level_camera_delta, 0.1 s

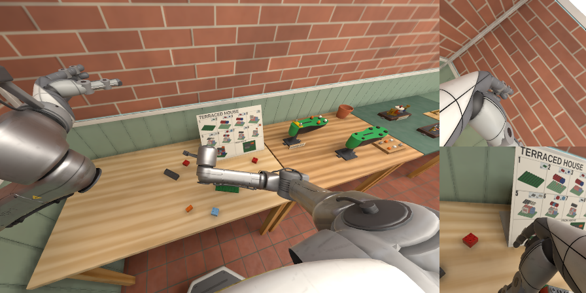R -97 617 496, -31 95 2, 27 7 96, 53, tips 11 4 134, 16 100 136, 7 47 80, -11 43 71. L -299 124 375, 41 -2 91, 91 1 -41, 104, tips 9 10 133, 25 -112 135, 6 -113 135, -11 -113 131. Camera 724, 0 69 72, 100 0 0

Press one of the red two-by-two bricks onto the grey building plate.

R456506535508510512487t502509500i500490500m500500500r500500499 L500500500500500500500
